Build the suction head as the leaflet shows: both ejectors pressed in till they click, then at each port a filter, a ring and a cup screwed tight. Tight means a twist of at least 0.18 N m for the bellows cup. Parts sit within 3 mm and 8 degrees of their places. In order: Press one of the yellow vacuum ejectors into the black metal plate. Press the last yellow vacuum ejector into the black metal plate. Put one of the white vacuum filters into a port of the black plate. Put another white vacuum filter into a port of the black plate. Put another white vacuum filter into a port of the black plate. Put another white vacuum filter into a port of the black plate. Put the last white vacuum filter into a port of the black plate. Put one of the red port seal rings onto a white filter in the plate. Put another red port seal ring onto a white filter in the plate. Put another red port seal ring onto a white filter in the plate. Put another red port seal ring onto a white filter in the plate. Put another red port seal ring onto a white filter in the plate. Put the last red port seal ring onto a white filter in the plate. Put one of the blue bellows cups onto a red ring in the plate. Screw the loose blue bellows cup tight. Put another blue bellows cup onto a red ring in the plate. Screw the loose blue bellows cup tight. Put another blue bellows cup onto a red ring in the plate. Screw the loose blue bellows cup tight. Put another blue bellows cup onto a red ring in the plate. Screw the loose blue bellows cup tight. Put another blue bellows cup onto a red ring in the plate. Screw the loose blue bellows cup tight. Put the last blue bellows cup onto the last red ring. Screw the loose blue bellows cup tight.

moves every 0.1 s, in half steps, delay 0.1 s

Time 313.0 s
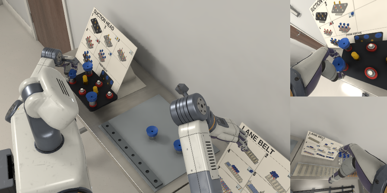C545 R543733432500600500596500529096t515488623i521606624m504606625r487607622l472604602e528728355 L396837627500600499484499401050t514485624i524421625m506421625r490459557l478460553e368801526

L500498502500382502500
L500498502500380502500l501500502
L500500502500382502500r500500502
L500500502498382502500r500500502l500500502e596484567
L500498502498382502500l500500502
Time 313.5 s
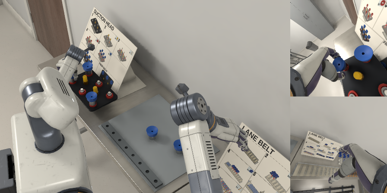C545 R543733432500600500596500529096t515488623i521606624m504606625r487607622l472604602e528728355 L397837628501600501582500443050t515486624i524421625m507421625r490460564l479460557e393807537

L500498500498400502500t500495500i500505500m500505500r500500502l500501503
L500498498498444502500
L500500498498498500500t500495500i500505500m500505500
L498500498498558500500t500495500i499500500m499500500
L498500498498598500500t500494499i499503499m499503499l500500499e417534440
